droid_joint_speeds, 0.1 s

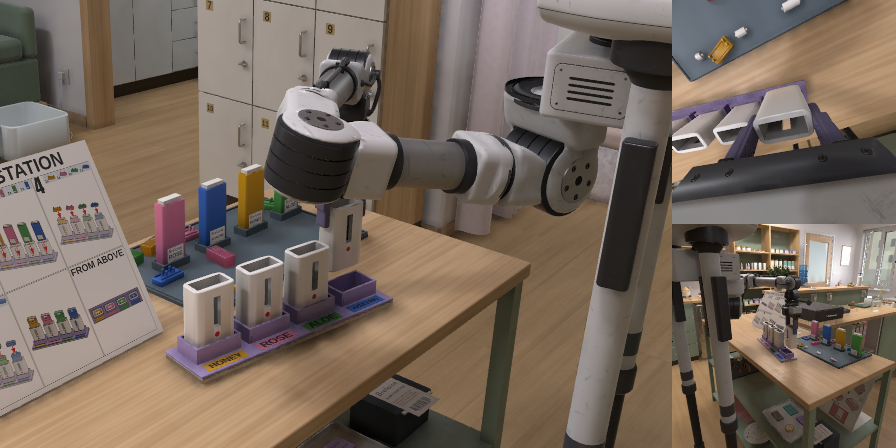R joints -60 99 80 138 -103 -90 -56, 554 -54 146, 0 0 -100, -38 -92 0, 66. Torso joints 667. Base. Camera 18 1185 702, 37 -84 -39, -91 -42 5

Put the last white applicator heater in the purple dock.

[-0.12, -0.05, 0.04, 0.20, 0.06, 0.03, -0.07, 0.49, 0.000, 0.000, 0.000, 0.00]
